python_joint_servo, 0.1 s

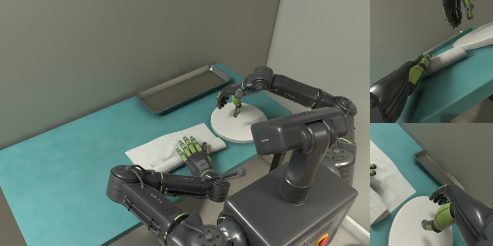R joints 74 60 -59 110 -113 78 -145, 513 -256 89, 1 1 -100, 98 20 1, 56, tips 15 11 125, 21 82 125, 4 82 125, -13 82 121, -27 85 109. L joints 82 12 -115 123 1 -94 121, 428 -62 -25, 50 -24 -83, -84 8 -53, 30, tips 55 -104 75, 27 -144 97, 5 -153 102, -18 -145 97, -40 -122 86. Torso joints 329. Base. Camera -240 507 974, 59 -44 -67, -57 -82 3
right.servo_j([1.292, 1.041, -1.024, 1.923, -1.979, 1.362, -2.530])
right.gripper.move(0.056)
right.move_thumb(0.015, 0.011, 0.125)
right.move_index(0.021, 0.082, 0.125)
right.move_middle(0.004, 0.082, 0.125)
right.move_ring(-0.013, 0.082, 0.121)
right.move_little(-0.027, 0.085, 0.109)
left.servo_j([1.437, 0.207, -2.009, 2.143, 0.016, -1.635, 2.104])
left.gripper.move(0.030)
left.move_thumb(0.055, -0.104, 0.075)
left.move_index(0.027, -0.144, 0.097)
left.move_middle(0.005, -0.153, 0.102)
left.move_ring(-0.018, -0.145, 0.097)
left.move_little(-0.040, -0.122, 0.086)
torso.move(0.329)
base.move(0.000, 0.000, 0.000)

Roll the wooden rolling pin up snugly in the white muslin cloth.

right.servo_j([1.292, 1.040, -1.025, 1.921, -1.979, 1.362, -2.532])
right.gripper.move(0.055)
right.move_ring(-0.013, 0.083, 0.121)
right.move_little(-0.027, 0.084, 0.109)
left.servo_j([1.436, 0.237, -1.994, 2.071, 0.022, -1.527, 2.101])
left.move_thumb(0.056, -0.104, 0.074)
left.move_index(0.027, -0.143, 0.096)
left.move_middle(0.004, -0.153, 0.102)
left.move_ring(-0.018, -0.144, 0.098)
left.move_little(-0.041, -0.117, 0.092)
